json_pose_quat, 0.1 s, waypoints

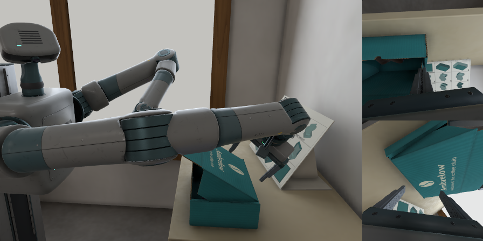R 735 -20 953, -21 61 -77, -72 43 54, 116. L 593 131 922, 86 0 -52, -5 100 -8, 2. Base. Camera 574 -800 1324, -6 95 -29, 100 7 1
{"right": {"position": [0.735, -0.020, 0.953], "rotation": [0.042, -0.410, 0.846, 0.339], "gripper": 0.116}, "left": {"position": [0.593, 0.131, 0.922], "rotation": [0.491, -0.043, 0.870, -0.024], "gripper": 0.002}, "base": [0.000, 0.000, 0.000]}

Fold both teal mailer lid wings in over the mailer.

{"right": {"position": [0.734, 0.003, 0.928], "rotation": [0.045, -0.407, 0.847, 0.340]}, "left": {"position": [0.594, 0.131, 0.922], "rotation": [0.488, -0.044, 0.871, -0.025], "gripper": 0.000}, "base": [0.000, -0.001, 0.000]}
